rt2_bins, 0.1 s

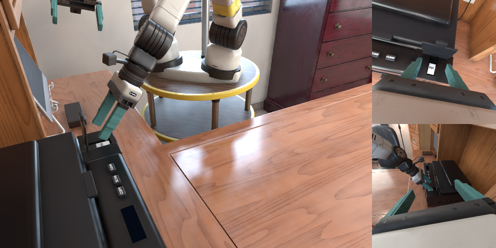R 525 -195 1210, 74 51 -44, 64 -72 27, 110. L 707 -44 989, 44 -44 -78, -70 -71 1, 66. Camera 1214 376 1373, -80 -29 -52, -33 94 -3

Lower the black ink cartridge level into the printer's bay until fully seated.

0 128 128 128 128 128 128 0 122 134 138 128 128 128 70
